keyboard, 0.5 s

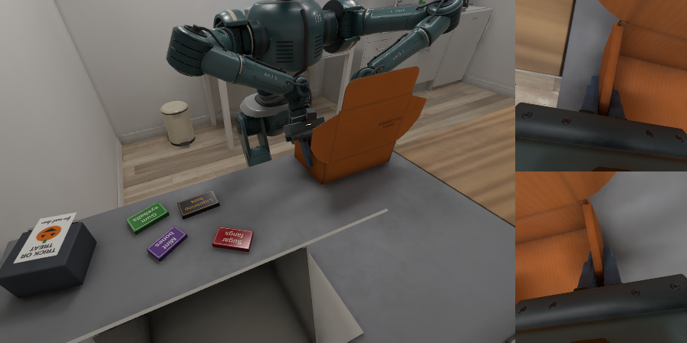R 137 447 593, 21 85 -48, -92 0 -40, 9. L 354 462 685, 20 85 -48, -92 0 -39, 9. Base. Camera 489, -3 63 78, 100 5 0

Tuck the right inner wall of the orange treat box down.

R> a1 f18 x2 L> x3
